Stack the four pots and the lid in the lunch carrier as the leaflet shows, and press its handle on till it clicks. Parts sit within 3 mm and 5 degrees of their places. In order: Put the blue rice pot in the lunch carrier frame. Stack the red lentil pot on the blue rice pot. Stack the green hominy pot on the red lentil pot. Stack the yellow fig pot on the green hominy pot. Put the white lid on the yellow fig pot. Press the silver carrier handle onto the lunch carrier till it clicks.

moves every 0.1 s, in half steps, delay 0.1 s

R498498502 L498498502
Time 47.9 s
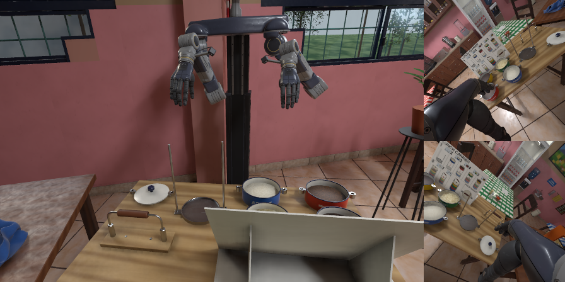C523 R474546469500600500480500402096t515488623i521606624m504606625r487607622l472604602e500554537 L573557487500600500520500598096t515512623i521394624m504394625r487393622l472396602e630553547

hold
R494498501498500500500
R488496500
R479494497496500503500e481502495
R473490494495500505500e471504492
R467490493495500505500e467506493
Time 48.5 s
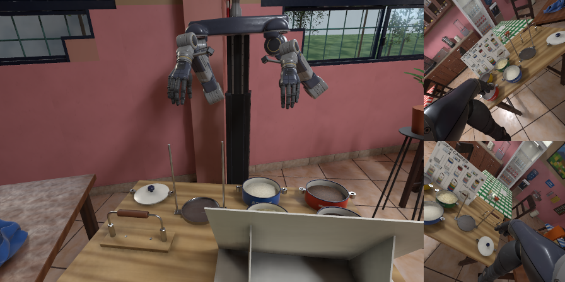C523 R470545468498600498480497402096t515488623i521606624m504606625r487607622l472604602e496554536 L573557487500600500520500598096t515512623i521394624m504394625r487393622l472396602e630553547

R461490493493500505500e462504491
R456488492493500505500e458506492
R451486493493500507500e451506493
R445488494493500509500e445506496
R441490494493500509500e441508500
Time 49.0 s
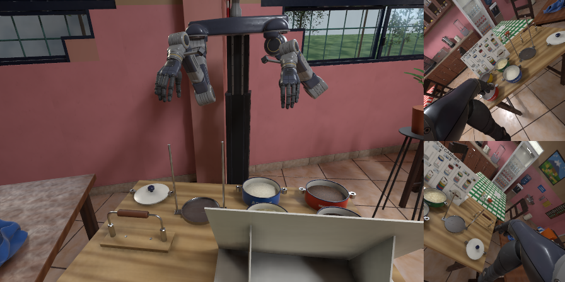C523 R459542465492599492481491402096t515488623i521606624m504606625r487607622l472604602e487555534 L573557487500600500520500598096t515512623i521394624m504394625r487393622l472396602e630553547

R437492497493500509500e436508505
R434496503495498509500e433508510
R432500508495498509500e432510516
R431504510497498508500e430510520
R431508514499498508500e429508526
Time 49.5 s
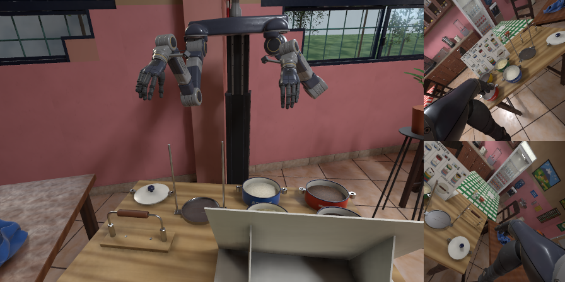C523 R439541465483598488483485403096t515488623i521606624m504606625r487607622l472604602e466558537 L572557487500600500520500598096t515512623i521394624m504394625r487393622l472396602e630553547

R430514520501500506500e432508534
R431520526501500506500e435508539
R433524530503498504500e438508545
R438530533504498501500e442506549
R441534539506500499500e447506554
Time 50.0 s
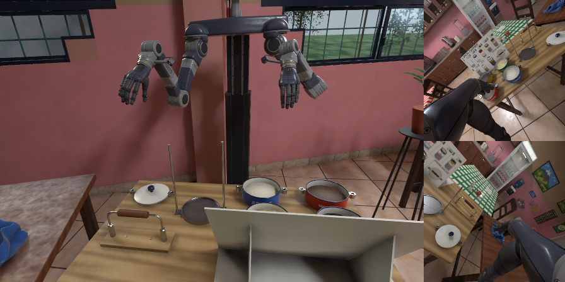C523 R420547471478597490485486402096t515488623i521606624m504606625r487607622l472604602e448560549 L572557487500600500520500598096t515512623i521394624m504394625r487393622l472396602e630553547

R446536544506500497500e454506557
R450538545506500497500e460506558
R456542547505500495500e468506559
R460542548505502491500e474504558
R467540549505502491500e478502558
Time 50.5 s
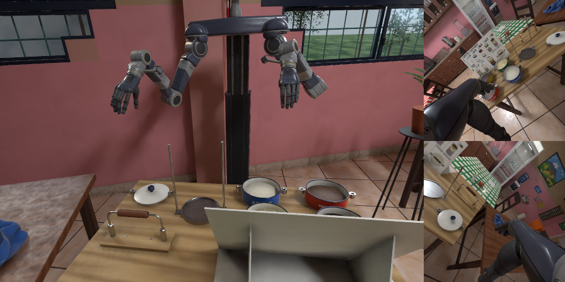C523 R408557482481598495484492402096t515488623i521606624m504606625r487607622l472604602e439561562 L572557487500600500520500598096t515512623i521394624m504394625r487393622l472396602e630553547

R471540551505502491500e484504555
R476538548505502489500e489504552
R482536545503502490500e493502548
R486532542503502490500e494502545
R489528540503504490500e497502539
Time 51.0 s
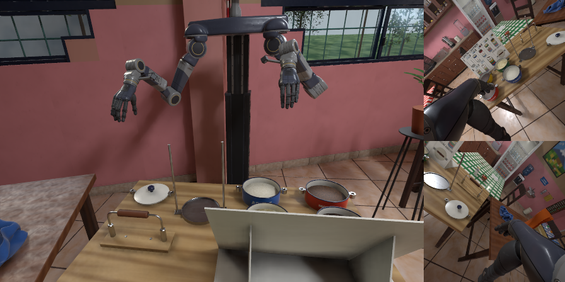C523 R401568495491600499482497402096t515488623i521606624m504606625r487607622l472604602e435562577 L572557487500600500520500598096t515512623i521394624m504394625r487393622l472396602e630553547

R493524533501504490500e501500532
R494522529501502492500e502500528
R495518525501502494500e501500522
R499512518501502494500e501500518
R500508514e500500512
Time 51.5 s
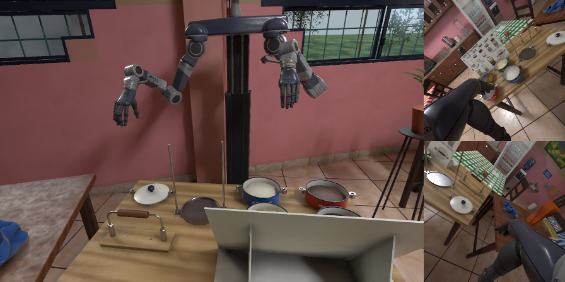C523 R400575503499600500479500402096t515488623i521606624m504606625r487607622l472604602e436563586 L572557487500600500520500598096t515512623i521394624m504394625r487393622l472396602e629553547

R499504510500500498500
hold
hold
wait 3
R501496504
hold
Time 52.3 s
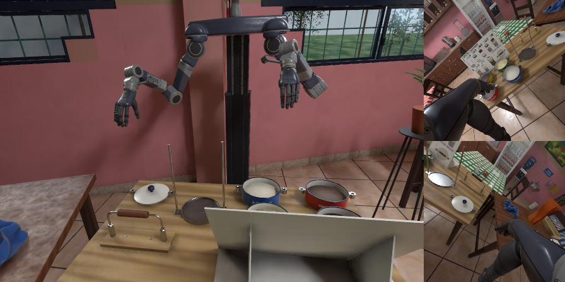C523 R400576504500600500479500402096t515488623i521606624m504606625r487607622l472604602e436563587 L572557487500600500520500598096t515512623i521394624m504394625r487393622l472396602e630553547

hold
hold
R502500502 B503500503
B511501511
B523502523
B535504535
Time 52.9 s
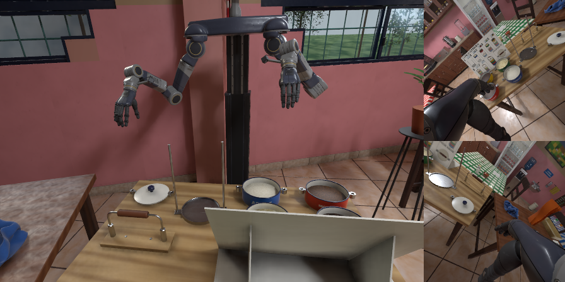C523 R401575500500600500481500402096t515488623i521606624m504606625r487607622l472604602e436563579 L574556486500600500517500598096t515512623i521394624m504394625r487393622l472396602e631553545

B544505544
B549505548
B549505548
B545505545
B537505538
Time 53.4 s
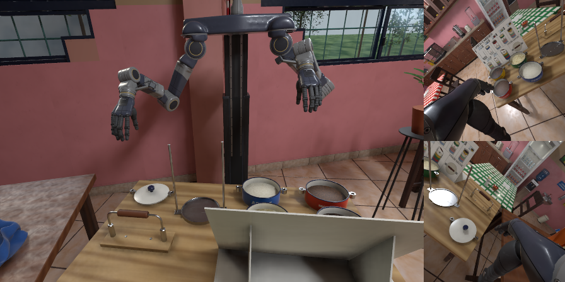C523 R416576457500600501496501400096t515488623i521606624m504606625r487607622l472604602e437563546 L589557470500600500502500600096t515512623i521394624m504394625r487393622l472396602e635553539

B526503527
L501498510 B513501514
hold
hold
hold
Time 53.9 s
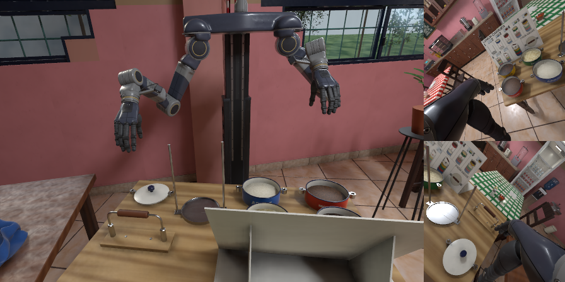C523 R428575436500600501505501400096t515488623i521606624m504606625r487607622l472604602e441563526 L599557464500600500494500600096t515512623i521394624m504394625r487393622l472396602e638553537

hold
hold
hold
hold
hold
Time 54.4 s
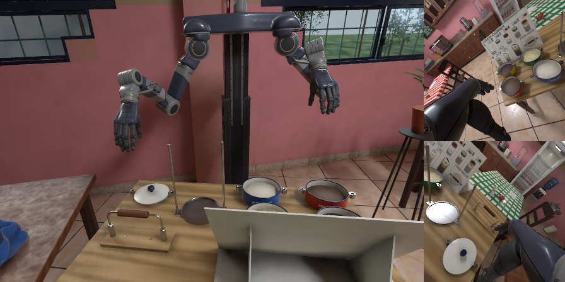C523 R427576436500600501505501400096t515488623i521606624m504606625r487607622l472604602e441563526 L598557463500600500494500600096t515512623i521394624m504394625r487393622l472396602e638553536

hold
L498500502t500499500i500501500m500501500r500501500
L485506492496506500500t500491501i500509501m500509500r500509500l500507504
L470512484494512499500t500489501i500513501m500512500r500512500l500509505
L460520481492516501500t500485501i500514501m500512500r500512500l501509504
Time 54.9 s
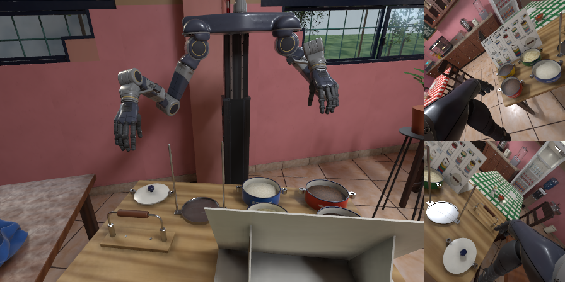C523 R427575436500600500505500400096t515488623i521606624m504606625r487607622l472604602e441563526 L596558463500600498497502600093t515507624i521400625m504399625r488398622l472399604e637554536

L454528478488518501500t500487500i500512500m500512500r500512500l501510504
L452538478486520500500t500487500i500512500m500512500r500512500l500508503
L450544478488520503500t500487500i500511500m500512500r500512500l500513502e479518524
L452548478488522503500t500487500i500512500m500512500r500512500l500513501
L455552476486522502500t500489500i500512500m500512500r500512500l500510500
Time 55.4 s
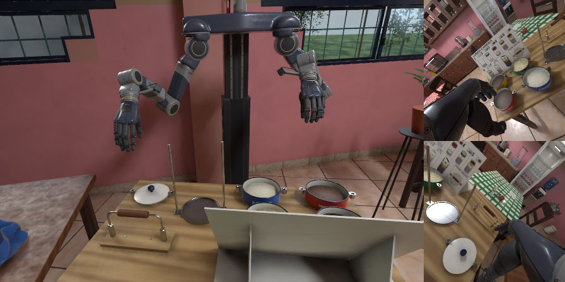C523 R427575436500600500505500400096t515488623i521606624m504606625r487607622l472604602e441563526 L584566456499599490513511599057t515489624i521418626m504416625r488416622l472413610e632558539

L456554477485522504500t500491500i500513500m500512500r500512500l500509499
L458554479487522505500t500491500i500506500m500512500r500512500l500510499
L460554481487522505500t500492500i500506500m500505500r500505500l500510500
L460556481487522507500t500497500m500505500r500505500l500505500
L460556479487522507500i500501500m500501500l500502500
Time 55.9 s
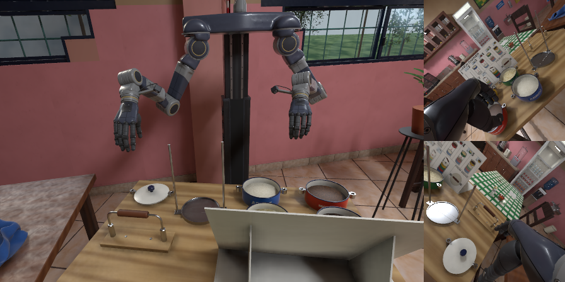C523 R427575436500600500505500400096t515488623i521606624m504606625r487607622l472604602e441563526 L572581449493597479533522592026t515474625i521432626m504433625r488433622l472431609e629560544

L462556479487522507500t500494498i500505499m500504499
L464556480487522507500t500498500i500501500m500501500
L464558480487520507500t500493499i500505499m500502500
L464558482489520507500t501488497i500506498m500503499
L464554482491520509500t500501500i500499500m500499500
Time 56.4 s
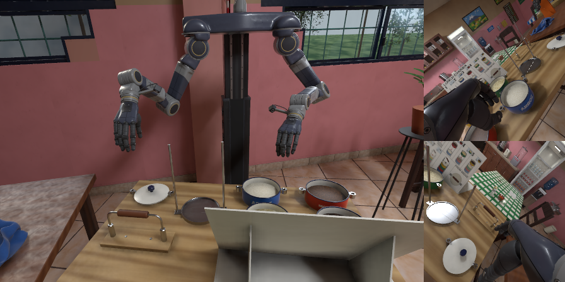C523 R427575436500600500505500400096t515488623i521606624m504606625r487607622l472604602e441563526 L559598442481593470550536579016t515468624i521438625m504436625r488435622l472433609e632558538

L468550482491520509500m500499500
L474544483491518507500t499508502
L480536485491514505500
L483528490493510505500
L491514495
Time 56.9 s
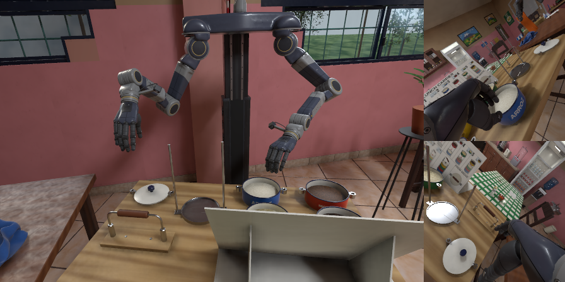C523 R427575436500600500505500400096t515488623i521606624m504606625r487607622l472604602e441563526 L551610438471590467560544567019t515470624i521436625m504436625r488435622l472433609e636553523

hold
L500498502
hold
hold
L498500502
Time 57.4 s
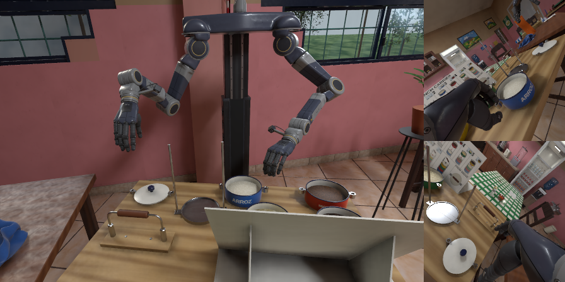C523 R427575436500600500505500400096t515488623i521606624m504606625r487607622l472604602e441563526 L550612437469589467560546565019t515470624i521436625m504436625r488435622l472433609e636552520

L477500507500502500500
L452498512500506500500
L434496516500506500500
L429502518500506500500
L454520515
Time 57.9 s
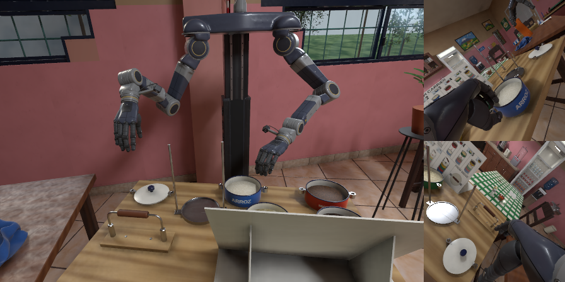C523 R427575436500600500505500400096t515488623i521606624m504606625r487607622l472604602e441563526 L540612439468589468562545564019t515470624i521436625m504436625r488435622l472433609e630557521

L483538508
L498542502
L502538500
L504524502
hold
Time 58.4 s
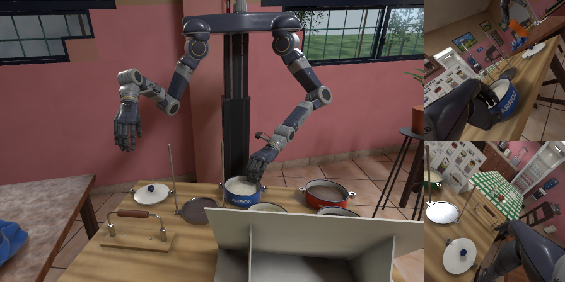C523 R427575436500600500505500400096t515488623i521606624m504606625r487607622l472604602e441563526 L534621440467589468563545563019t515470624i521436625m504436625r488435622l472433609e624561520

hold
L500498502l500501500
Lt500496500i500504500m500504500r500504500l500504500
Lt500495500i500505500r500505500l500505500
Lm500505500r500505500l500505500
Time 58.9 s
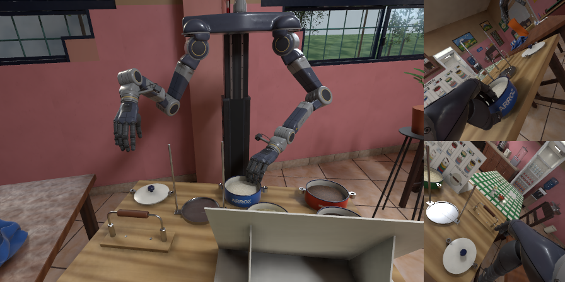C523 R427575436500600500505500400096t515488623i521606624m504606625r487607622l472604602e441563526 L534621440467589468563545563014t515468624i521439625m504439625r488438622l472435609e623561520

Lt500496500i500505500m500505500r500505500l500505500
Lt500496500i500505500m500505500r500501500l501506500
L502502502500500500500t500496500i500505500m500505500l501506500
Lt500496500i500505500m500505500l501506500
Lt500496500i500505500m500505500l501507499
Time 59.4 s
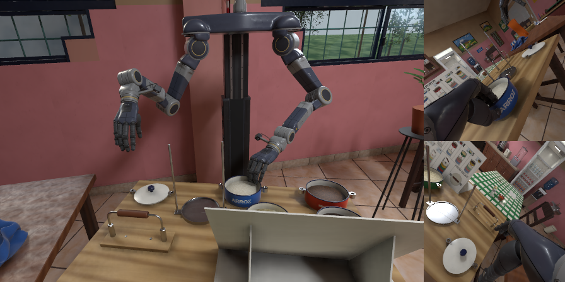C523 R427575436500600500505500400096t515488623i521606624m504606625r487607622l472604602e441563526 L534621440467589468564546562003t515463624i521445626m504445625r487440622l472439610e623561520

Lt500499500i500501500m500500499r500502499l501510499
Lt502485494i499509496m500503498r500503499
Lt504470485i498516492m500507496r500505498l501506500
Lt503474488i499513494m500506497r500503499l502505498
Lt503475489i500514494m501507497r501503499l502505498
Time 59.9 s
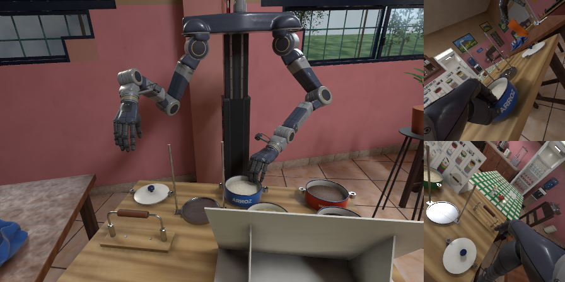C523 R427575436500600500505500400096t515488623i521606624m504606625r487607622l472604602e441563526 L534621440468589467564546562000t515459624i518448625m504447625r487442621l470444611e623561520

Li502515493r501503499l503506498
Lt503475488i499516493l503504499
L502506504t502473487l502504499
Lt501472486i496516492m500507496l500504499
L502502504t503471486i501518492m500508496r500503499l502504499
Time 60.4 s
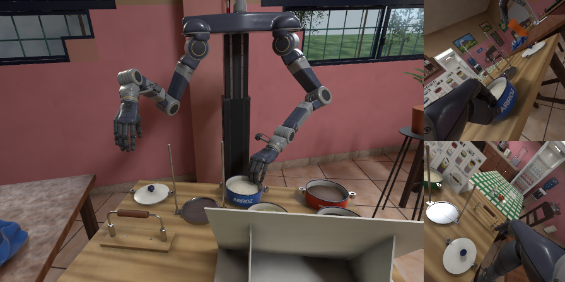C523 R427575436500600500505500400096t515488623i521606624m504606625r487607622l472604602e441563526 L534621440468589467564546562000t516459623i519447625m505448625r488443621l471445610e623562520

L502486504t503471485i501519491m500509495
L501462506t502469484
L507432509500498502500
L510410513t502468483i498521490m501509495r500504499l500501499
L510396515500498502500t502467482i499523489
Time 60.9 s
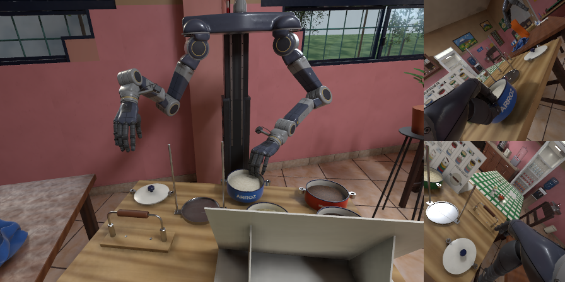C523 R427576436500600501505501400096t515488623i521606624m504606625r487607622l472604602e441563526 L535611441468589468563545563000t517458623i520447626m504448625r488443621l473449609e625561523

L508392515500498502500
L507390511498496502500t502466480i498523488m501510494r501505498
L503392508
L495392507500498502500t502465479i498524487m500511494
L489392507500498502500
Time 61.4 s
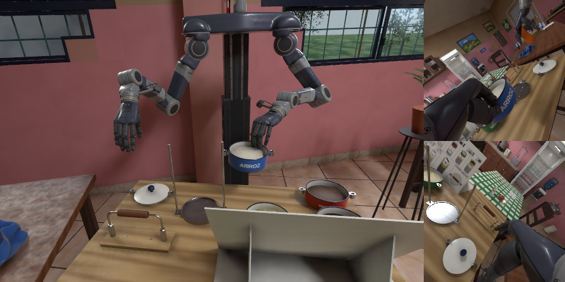C523 R427575436500600500505500400096t515488623i521606624m504606625r487607622l472604602e441563526 L537582444469589467562545565000t517458623i520446626m506448625r488445621l473450608e627561529

L482392502498496500500
L474396497
L461404489498498502500
L450412482498496502500e471468394
L435428472t501466480i498525487r500503499e459460388
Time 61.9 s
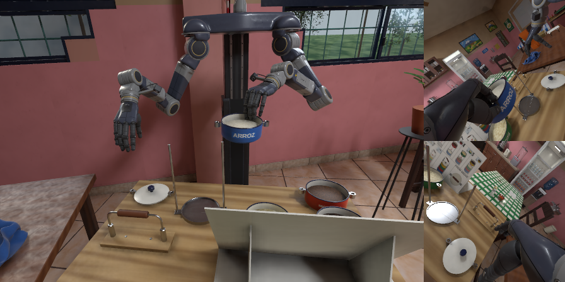C523 R427575436500600500505500400096t515488623i521606624m504606625r487607622l472604602e441563526 L529555443470590467560544566000t517458623i521446625m502449624r488445621l473450608e621560513

L420448464498498502500e446458399
L410470461498498502500e435464418
L408492459496496502500e431472437
L411512457e433480454
L419522456498498502500e436484466
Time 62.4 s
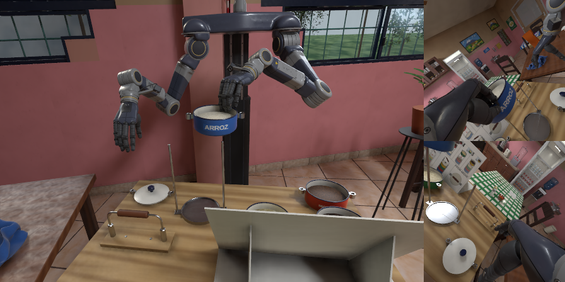C523 R427576436500600501505500400096t515488623i521606624m504606625r487607622l472604602e441563526 L505547432471590466558544568000t517458623i521446625m502449624r488445621l473450608e605549487

L436524464498498502500e448490480
L457520475496498502500t500466481m503511493e463496489
L481512488e482500498
L498502498e498502502
Lm497510494e502502502
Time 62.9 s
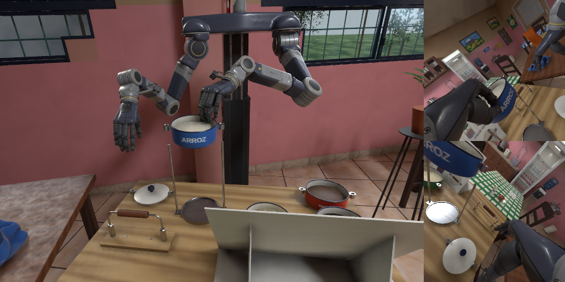C523 R427575436500600500505500400096t515488623i521606624m504606625r487607622l472604602e441563526 L492552424472590466557544569000t517458623i521447625m509449625r488445621l473450608e593546481

L504498502
L502500502496500502500
L504506500490502499500
L506512501487502494500
L506526501489502495500
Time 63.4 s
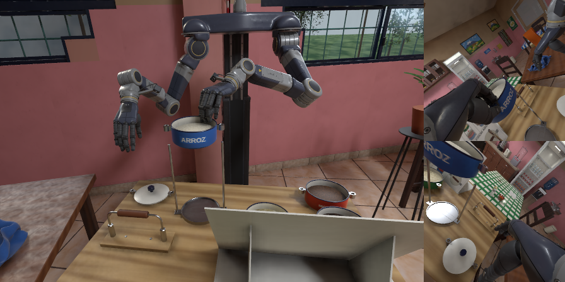C523 R427576436500600500505500400096t515488623i521606624m504606625r487607622l472604602e441563526 L492554423473588461559547566000t516458623i521447625m506448625r488444621l473450608e593547482

L504538502490502497500
L504542502t500466481m499511493r500504498
L502540504
L502532504
L502522502
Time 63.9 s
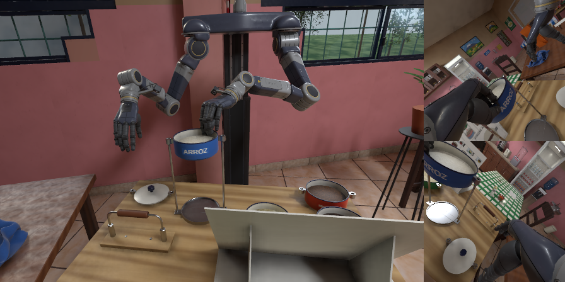C523 R427575436500600500505500400096t515488623i521606624m504606625r487607622l472604602e441563526 L493564423474587459560548564000t516458623i521447625m501449624r487445621l473450608e594552486

Le504498498
L504502502
hold
hold
Lt499466481m504512493
hold
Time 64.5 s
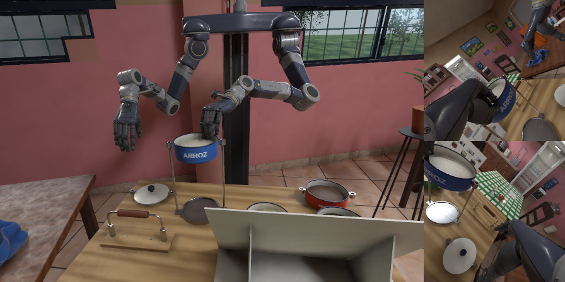C523 R427576436500600500505500400096t515488623i521606624m504606625r487607622l472604602e441563526 L493567423474587459560548564000t516458623i521447625m501449624r487445621l473450608e594553487

L504494502
L506494503
hold
hold
hold
L502520502
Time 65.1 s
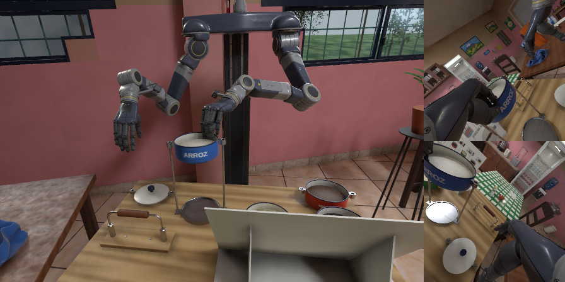C523 R427575436500600500505500400096t515488623i521606624m504606625r487607622l472604602e441563526 L493566423474587459560548564000t516458623i521447625m502449624r487444621l473450608e595553487

L502548502
L503574504
L504588502
L502596502t498467481
L502596502
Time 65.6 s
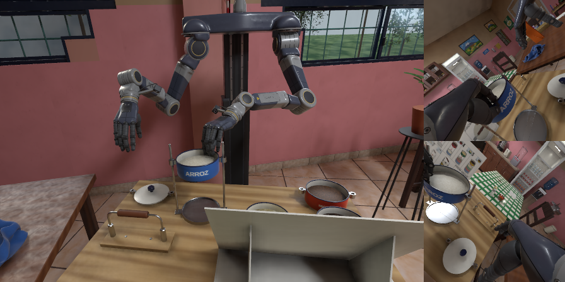C523 R427575436500600500505500400096t515488623i521606624m504606625r487607622l472604602e441563526 L493585423474587459560548564000t515458623i521447625m502449624r487444621l473450608e594558493

L504596502
L504596502
L502590502
L502582504i498525487m504513492
L503562504
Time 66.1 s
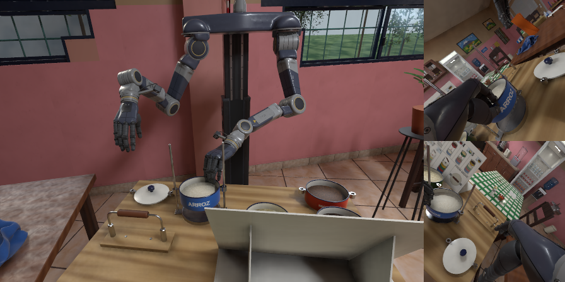C523 R427575436500600500505500400096t515488623i521606624m504606625r487607622l472604602e441563526 L493613423474587459560548564000t515458623i521447625m502449624r487444621l473450608e585566505

L503540504
L502516502
hold
hold
hold
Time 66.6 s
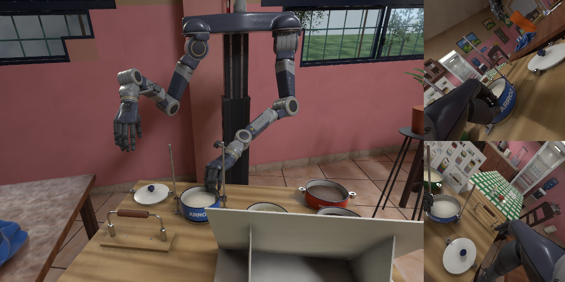C523 R427575436500600500505500400096t515488623i521606624m504606625r487607622l472604602e441563526 L493619423474587459560548564000t515458623i521447625m501449624r487444621l473450608e582568508

L504498502500500500500t498475487i498520490m504511493r501503499
L504496502t499491496i500507497m501504498r500501500
L504494502t500501500i500499500m499499500r500499500l500499500
L502488502t499502500i499498500m499498500r500498500l500498500
L506468503t499503500i499497500m499497500r500497500l500496500e524492483
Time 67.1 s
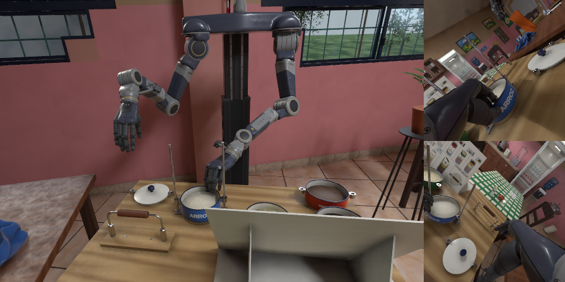C523 R427576436500600501505501400096t515488623i521606624m504606625r487607622l472604602e441563526 L493619423474588459560548564000t516461624i521445626m501447625r487443621l473449608e583568507

L516448502t499503500i500496500m499496500r500496500l500495500
L548446504500496500500t500510500i500491500m499490500r500492500l499489501
L580452508502494500500t500508501m501490501r500494500l499491501
L597460512504494500500l499491501
L602464510504494502500m502496501r501500500l500494500e583494526
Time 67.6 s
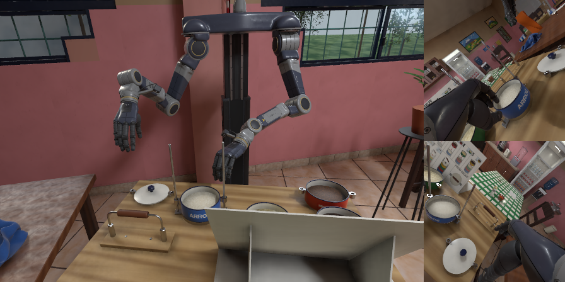C523 R427576436500600500505500400096t515488623i521606624m504606625r487607622l472604602e441563526 L505607424475587458558548566018t515470624i521437626m501438625r487435621l472438609e595567507

L603470511502494502500m502499500
L606476509502494500500
L608480509504494500500
L610486509504494500500
L612492509502494500500
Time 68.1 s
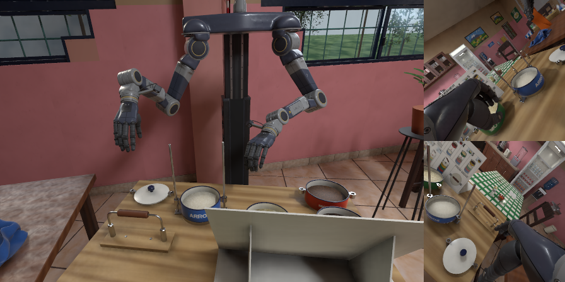C523 R427576436500600500505500400096t515488623i521606624m504606625r487607622l472604602e441563526 L533600427476588459553548570020t515471625i521435626m504436625r488435621l472433609e617564517

L612496509502494500500
L612500509504494500500
L612504509504494500500
L612510507504494500500
L608514509502494502500
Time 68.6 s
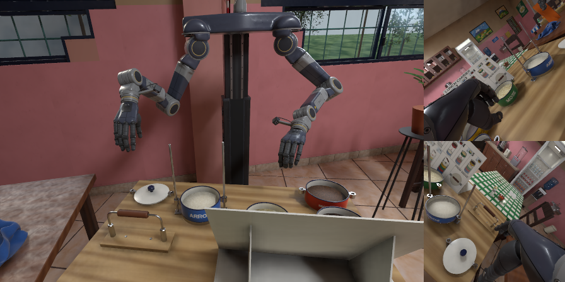C523 R427575436500600500505500400096t515488623i521606624m504606625r487607622l472604602e441563526 L566600429478589459548546574020t515471625i521435626m504436625r488435621l472433609e641549527

L608518509502494502500
L606524509502494500500
L602530508502494500500
L596536508502494502500
L578534507502496502500
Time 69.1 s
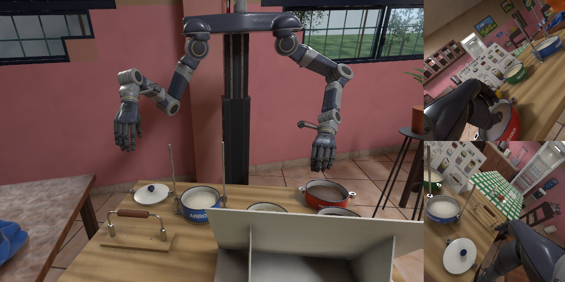C523 R427575436500600500505500400096t515488623i521606624m504606625r487607622l472604602e441563526 L594608431478589459543546578020t515471625i521435626m504436625r488435621l472433609e650537531

L554526506502496500500
L528514503
hold
hold
hold
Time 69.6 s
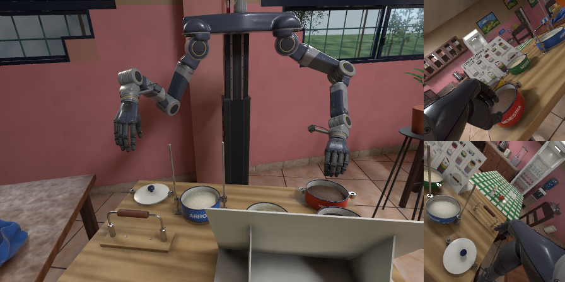C523 R427575436500600500505500400096t515488623i521606624m504606625r487607622l472604602e441563526 L602611432479589460541545579020t515471625i521435626m504436625r488436621l472433609e651535531

hold
hold
L498500502
L496502502
hold
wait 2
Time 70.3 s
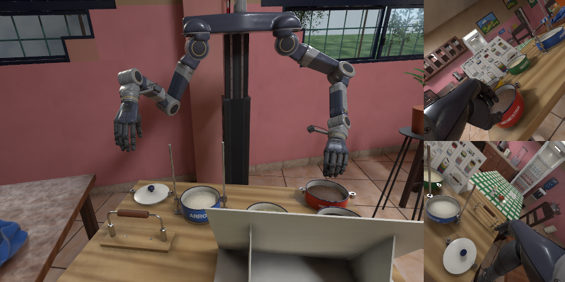C523 R427575436500600500505500400096t515488623i521606624m504606625r487607622l472604602e441563526 L601612432479589460541545579020t515471625i521435626m504436625r488436621l472433609e651536531

L500520504
L500540504
L500544504
L502538502
L500524502
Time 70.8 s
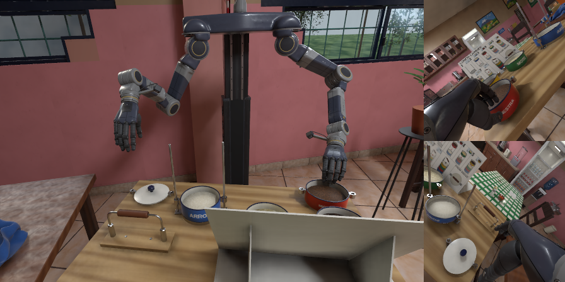C523 R427575436500600500505500400096t515488623i521606624m504606625r487607622l472604602e441563526 L601620432479589460541545579020t515471625i521435626m504436625r488436621l472433609e648540530

hold
hold
hold
Lt500494500i500506500m500505500r500505500l500505500
hold
Lt500494500i500507500
